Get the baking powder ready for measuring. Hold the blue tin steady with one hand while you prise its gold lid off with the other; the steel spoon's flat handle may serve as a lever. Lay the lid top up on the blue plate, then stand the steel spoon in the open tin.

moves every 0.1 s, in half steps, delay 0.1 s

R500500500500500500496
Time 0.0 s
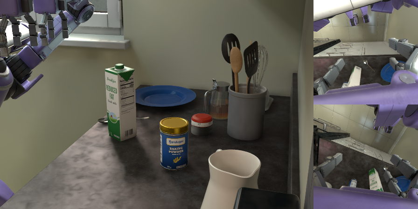C520 R392564555500600500512500599128e330544517 L401572629500600500512500599128e415552701

R505504497503502501500 L501502497
R512508493505506502500e514508488 L502504495500498500500
R527516488511514503500e528518476 L505508488500496500500
R544524481516522505500e530522472 L509512479500494500500
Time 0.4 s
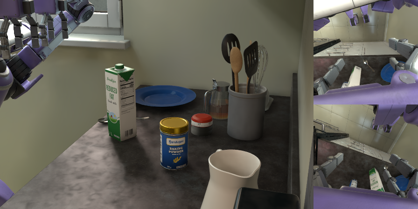C520 R395566554498600505518496598124e333546515 L401573627500600500511500599128e416552700

R555532475521526505500e528520476 L512516471500492500500
R558534473523528506500 L513520466500490500500
R558534473523528506500 L515524460500488500500
R558534473523528506500 L517528455500488500500
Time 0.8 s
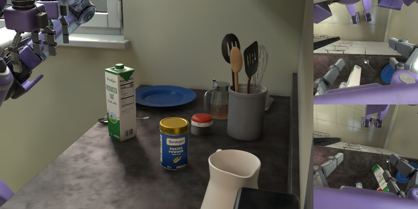C520 R408573548496597522538481590124e339550510 L404577620500600500503500600128e418552695

R558534473522528504500 L518528454500488500500
R558534473521528505500 L517528452500486500500
R558532473522528507500 L517528455499486498500e507498471
R558532473523530506500 L517528455497488499500e505498472
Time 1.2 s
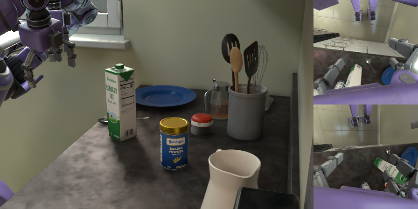C520 R421580542498592539558469575124e345555506 L408584609500600501493499600128e421552687

R559534475522530504500 L517526455498488501500
R560534472522528504500 L518528454500486500500
R560534472522528504500 L518528454499486498500
R559532475522530504500 L518528454499486498500
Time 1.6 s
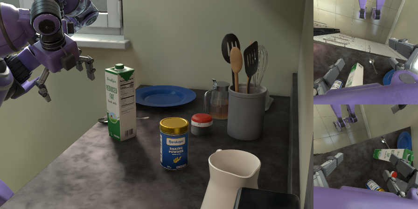C520 R436589536506583556576460551124e350559504 L413591598500600500481500598128e423553679

R559532475522530504500 L517528455498486501500
R558532473523528506500 L517528455498488501500
R560532472523528506500 L518528454500488500500e503502464
R561532474522530504500 L522526452499486498500
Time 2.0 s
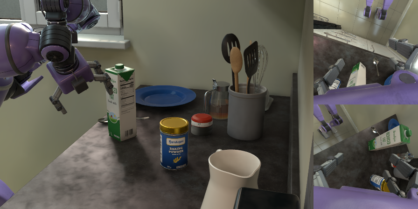C520 R449596530515572568587457526124e356563502 L417597588499600501471499596128e425554670

R559532475522530504500 L523524454499486498500
R558534473523528506500 L524522455499486498500
R560534472522528507500 L526522456500486500500
R561532474521530505500 L529522457500484500500
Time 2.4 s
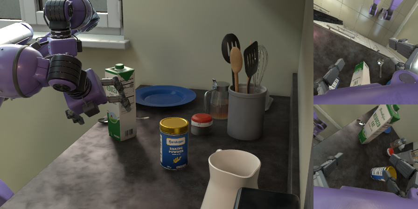C520 R462604524528561574592460499124e364567502 L423602578500600501461499592128e426556661

R559532475522530504500 L532518458497484499500
R557532476522530504500 L535514459497484499500
R554532478523530506500 L537514460499484498500
R550532482523530506500 L538512461499486498500
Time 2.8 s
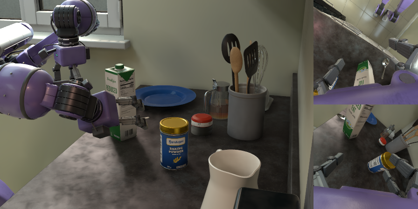C520 R473610519540551576591466475124e370572502 L430605570500600500451499587128e427559652

R543536486522530504500 L537510464500486500500e494504463
R538534491522530504500 L537510467500486500500
R533534494523528506500 L531506470499488498500
R531536495523528506500 L525506475499490498500
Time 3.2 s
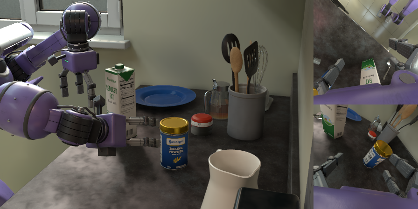C520 R482618516555540573583477450124e371576500 L438607562499600501442499581128e426561644

R528536496523530506500 L518504483499492498500
R526536497523530506500 L510502490
R523534501522528504500 L504502495499498498500
R523534501521526505500
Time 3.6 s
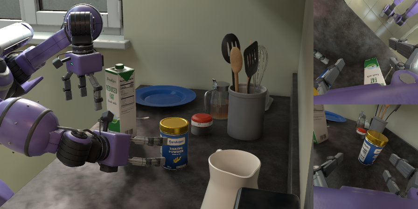C520 R488626516569530566571491430124e369580498 L440608559500600500439500579128e425562641

R519528501516522505500
R512520501511516503500
R504508500505508502500
hold
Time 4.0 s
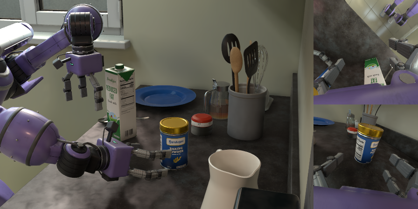C520 R491631516576526559562500421124e368582497 L441608559500600500439500579128e425561641

R500502500
R500502500500500500500
R500500500500500500477
R506500506
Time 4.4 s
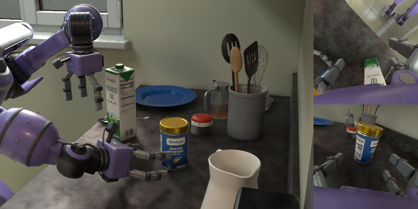C520 R491631515576526559561500421124e368582497 L441608559500600500439500579128e425561641

R512504514
R529510528 L500500500
R543512543e546496527
R550512546e551498532
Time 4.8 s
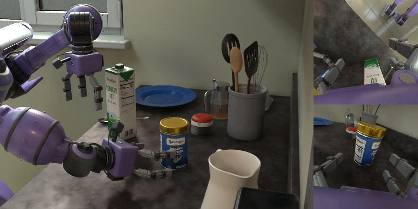C520 R497632521576526560562500421124e375582500 L440608559500600500439500579128e425561641

R550508541e548502531
R540502533
R528498523
R516500512
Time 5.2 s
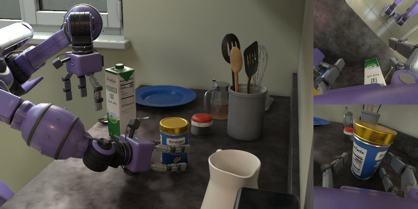C520 R506634529576526560562500421101e384582506 L440608559500600500439500579128e425561641

hold
hold
R500500500
hold
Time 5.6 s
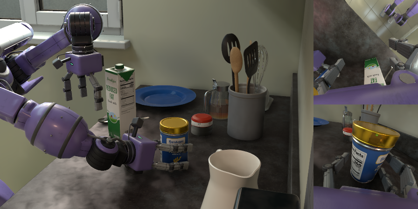C520 R507634530576526559562500421101e384582507 L440608559500600500439500579128e425561641

R500500500500500500460
R500500500502500499460
R500500500502500499460
R499500498500500500500
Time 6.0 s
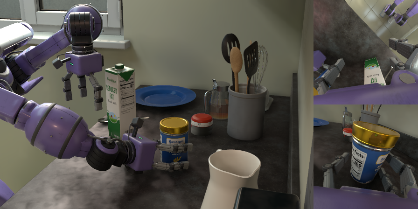C520 R507634530576525560562500421095e384583506 L440608559500600500439500579128e425561641

R499500498500500500460
R500500500500500500460
R500500500500500500490
R500500500500500500490
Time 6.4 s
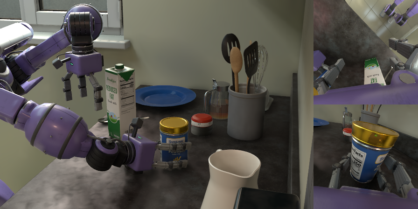C520 R507633530576526560562500421078e384583506 L440608559500600500439500579128e425561641

R500500500500500500490
hold
hold
hold
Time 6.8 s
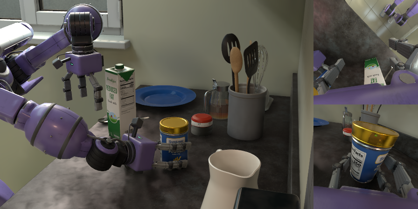C520 R507633530576526560562500421078e384583506 L440608559500600500439500579128e425561641

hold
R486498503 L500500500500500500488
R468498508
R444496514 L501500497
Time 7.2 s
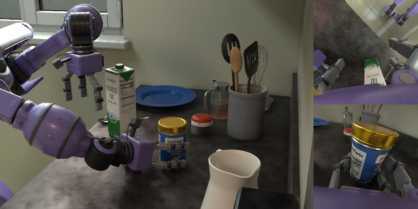C520 R502633531576526559561500421078e381582504 L441608559500600500439500579128e425561641

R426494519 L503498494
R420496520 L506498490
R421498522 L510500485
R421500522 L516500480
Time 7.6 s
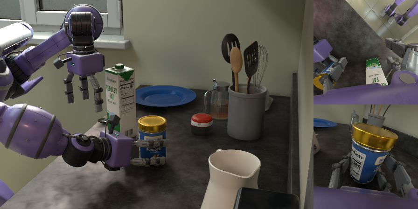C520 R484633535577526559561500421079e363582494 L442607557500600500439500579116e425562638

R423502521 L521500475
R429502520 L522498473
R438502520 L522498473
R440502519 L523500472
